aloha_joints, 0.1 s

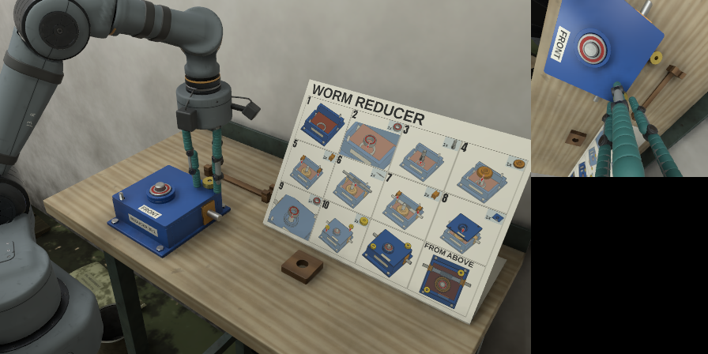R joints -65 85 25 87 -23 81 154, 486 15 80, 0 0 -100, 29 96 0, 39. Torso joints 657. Camera -104 -605 629, 65 53 -54, 62 -78 -1
[-1.134, 1.475, 0.437, 1.515, -0.402, 1.414, 2.689, 0.30, 0.657]

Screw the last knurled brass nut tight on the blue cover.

[-1.120, 1.457, 0.420, 1.503, -0.415, 1.450, 2.671, 0.30, 0.657]
